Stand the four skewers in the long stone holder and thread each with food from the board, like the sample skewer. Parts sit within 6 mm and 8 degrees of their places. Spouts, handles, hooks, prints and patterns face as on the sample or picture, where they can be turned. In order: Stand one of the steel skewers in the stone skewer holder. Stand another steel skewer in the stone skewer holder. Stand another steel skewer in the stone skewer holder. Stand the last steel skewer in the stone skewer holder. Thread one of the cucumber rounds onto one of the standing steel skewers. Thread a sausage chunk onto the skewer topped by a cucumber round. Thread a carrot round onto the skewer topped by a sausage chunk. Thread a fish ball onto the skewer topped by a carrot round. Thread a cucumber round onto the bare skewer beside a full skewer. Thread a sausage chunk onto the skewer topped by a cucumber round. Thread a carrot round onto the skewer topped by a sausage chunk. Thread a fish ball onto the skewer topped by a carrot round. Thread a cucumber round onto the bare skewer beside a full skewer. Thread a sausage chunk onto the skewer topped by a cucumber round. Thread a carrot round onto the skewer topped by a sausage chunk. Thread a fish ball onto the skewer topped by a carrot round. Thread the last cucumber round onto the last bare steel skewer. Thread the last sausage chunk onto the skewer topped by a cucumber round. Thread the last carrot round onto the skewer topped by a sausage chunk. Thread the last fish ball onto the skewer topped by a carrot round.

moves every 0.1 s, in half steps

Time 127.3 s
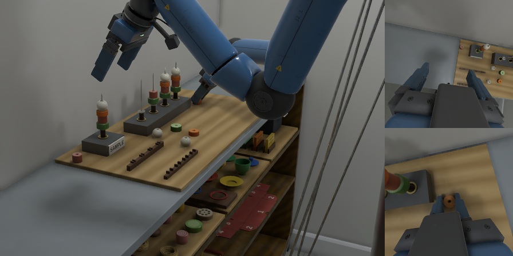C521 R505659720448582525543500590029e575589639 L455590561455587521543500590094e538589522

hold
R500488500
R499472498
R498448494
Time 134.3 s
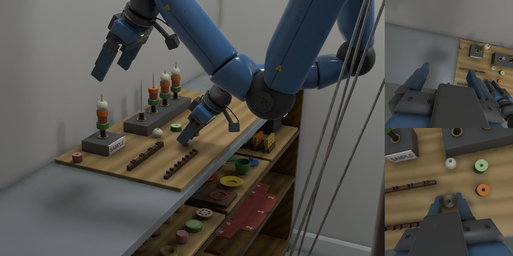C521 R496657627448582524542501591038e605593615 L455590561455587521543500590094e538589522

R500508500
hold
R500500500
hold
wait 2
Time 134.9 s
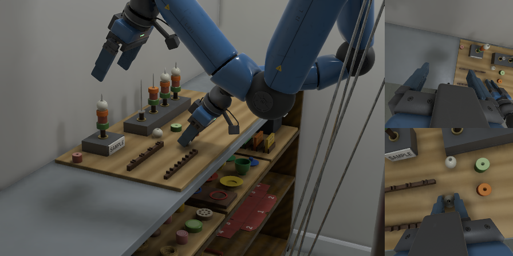C521 R496658627448582524542501591027e605593615 L455590561455587521543500590094e538589522

R500488500
R499472503
R492452514
R484434530
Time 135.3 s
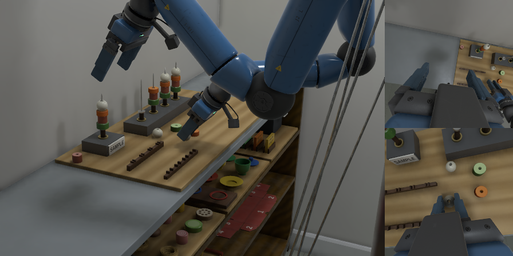C521 R496652629448582524542501591027e605593614 L455590561455587521543500590094e538589522

R475426546
R470426556502502499500
R464430563
R462434568
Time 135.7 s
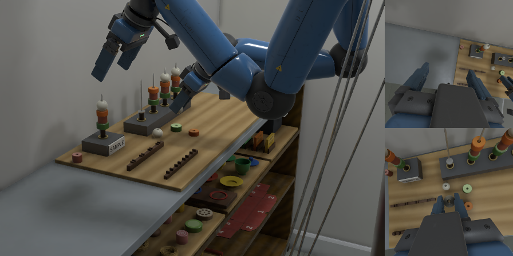C521 R490638638448582524542500591027e598594613 L455590561455587521543500590094e538589522

R461440573
R460444575
R459448578
R457454578
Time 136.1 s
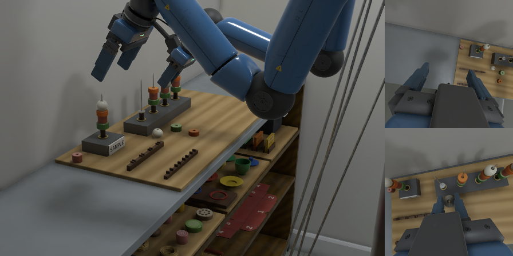C521 R480623657448582524543500591027e584594617 L455590561455587521543500590094e538589522

R458462574
R464470567
R474480550
R485488529
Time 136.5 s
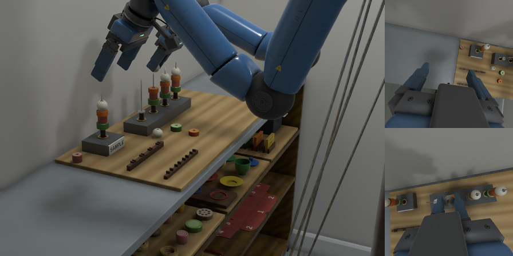C521 R472617672448582524543500591027e571592623 L455590561455587521543500590094e538589522

R494494511
hold
hold
hold
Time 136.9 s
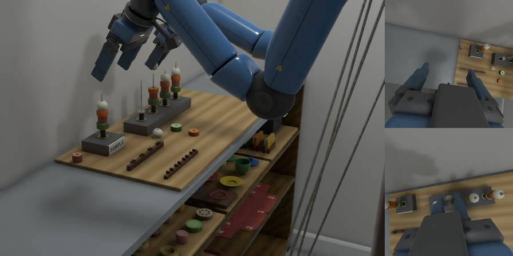C521 R471616673448582525543500590027e570591624 L455590561455587521543500590094e538589522

R500506500
R500514500
R500518500
R502520499
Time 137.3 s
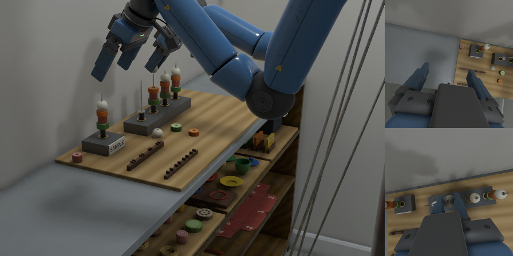C521 R471619673448582525543500590027e570591624 L455590561455587521543500590094e538589522

R502526499
R500532500
R502540499
R502544499
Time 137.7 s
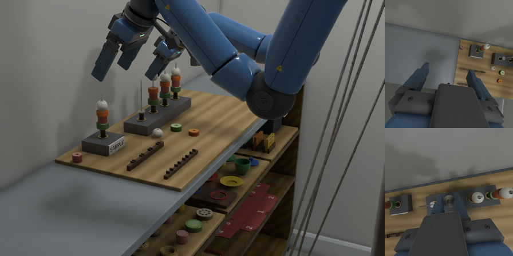C521 R471626673448582525543500590027e572592623 L455590561455587521543500590094e538589522

R501534502
R499522503
R500510500
hold
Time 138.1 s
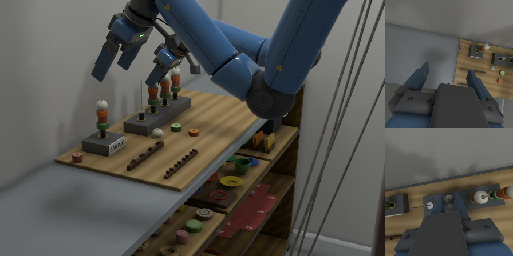C521 R471631673448582525543500590027e573592623 L455590561455587521543500590094e538589522

hold
hold
R498502501499500498515
hold
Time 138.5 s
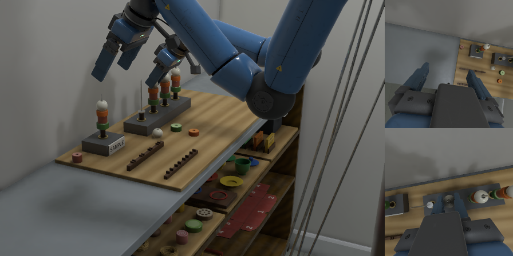C521 R471631673448582525543500590027e572592623 L455590561455587521543500590094e538589522

hold
hold
hold
hold
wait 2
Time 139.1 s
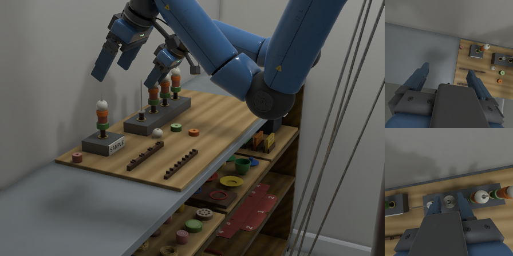C521 R471631673448582525543500590042e572592623 L455590561455587521543500590094e538589522

R511496496
R522498490500500500504
R534514476500498500500
R544534464500496500500
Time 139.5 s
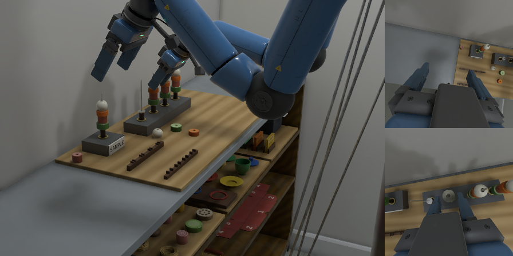C521 R474631671448582524543500591042e577593621 L455590561455587521543500590094e538589522

R548552458500494500500
R545564455500492500500
R539564457500492500500
R533556464500492500500
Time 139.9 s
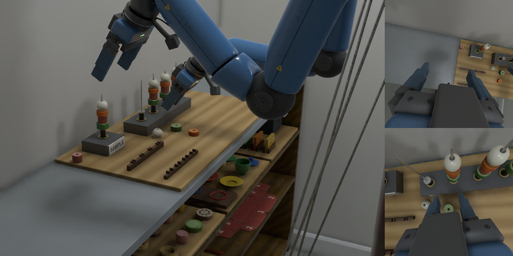C521 R485645661447582522537500593046e589594615 L455590561455587521543500590094e538589522

R523542476
R514524486498498501500
R508510493
hold
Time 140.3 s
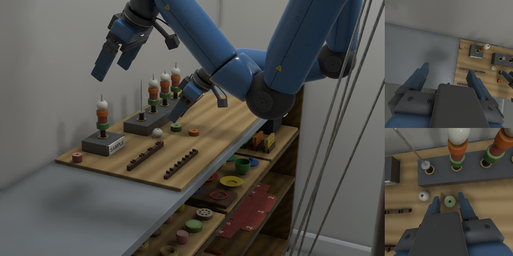C521 R489651657446582520535500594046e593594613 L455590561455587521543500590094e538589522

hold
R500506500
R500516500
R500524500
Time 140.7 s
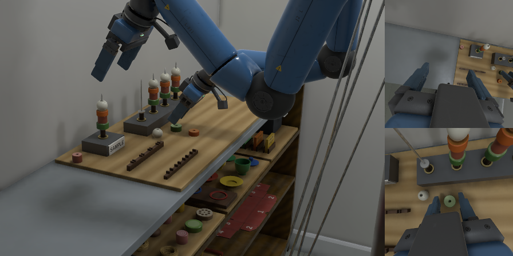C521 R489653657447582520535500594046e593594613 L455590561455587521543500590094e538589522

R500528500502498499482
R500524500
R500518500500500500500
hold
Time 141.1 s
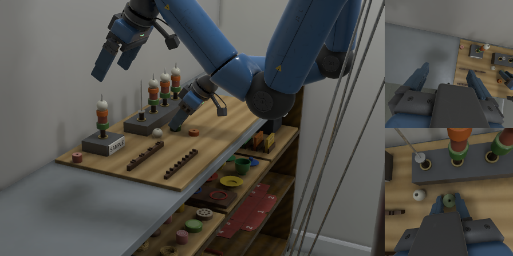C521 R489658657446582520534500594030e592594613 L455590561455587521543500590094e538589522

hold
R502506499
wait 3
R502494499
R501478497
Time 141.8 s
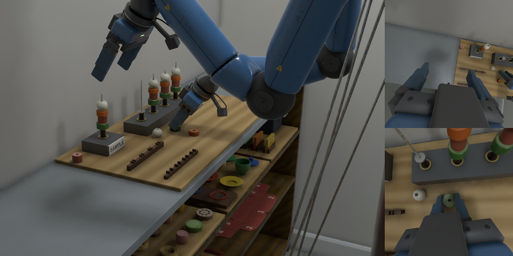C521 R489658657446582520534500594029e592594613 L455590561455587521543500590094e538589522

R493450498
R488428496
R477414491
R468408489
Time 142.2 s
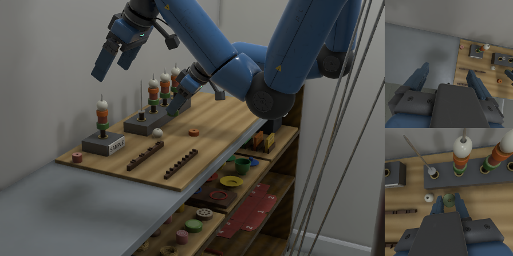C521 R486643656447582520534500594029e591594614 L455590561455587521543500590094e538589522

R463408488
R459410488
R456416487
R453426490
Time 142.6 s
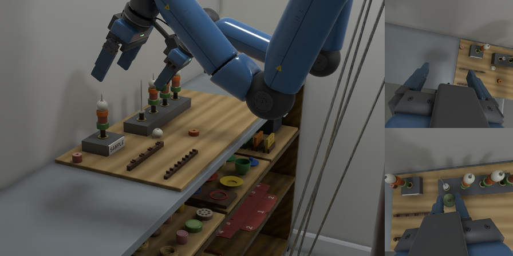C521 R477623653447582520534500594029e582594617 L455590561455587521543500591094e538589522

R444450500
R438474513
R451492517
R469500514
